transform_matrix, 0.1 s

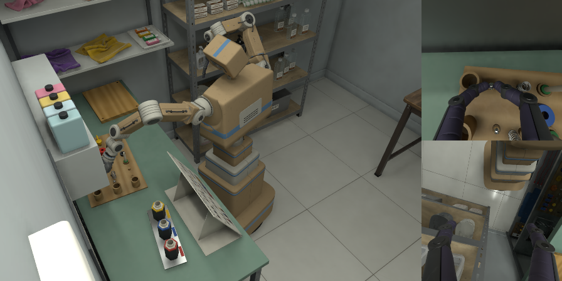R 314 -146 238, 0 0 -100, 0 100 0, 126, tips 0 -74 146, 0 74 147. L 216 801 72, 14 56 -82, 97 -23 1, 8, tips 0 12 146, 0 -13 146. Base. Camera -976 1237 1400, 50 -53 -68, -73 -68 -1
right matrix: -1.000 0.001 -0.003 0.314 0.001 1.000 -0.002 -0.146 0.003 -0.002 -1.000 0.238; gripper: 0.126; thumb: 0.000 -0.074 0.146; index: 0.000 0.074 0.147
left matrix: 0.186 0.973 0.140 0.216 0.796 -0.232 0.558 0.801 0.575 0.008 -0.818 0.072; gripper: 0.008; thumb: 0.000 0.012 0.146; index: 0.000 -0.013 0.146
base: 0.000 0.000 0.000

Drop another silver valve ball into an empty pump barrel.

left matrix: 0.078 0.994 0.071 0.165 0.836 -0.104 0.538 0.800 0.543 0.017 -0.840 0.092; gripper: 0.000; thumb: 0.000 0.005 0.143; index: 0.000 0.000 0.141
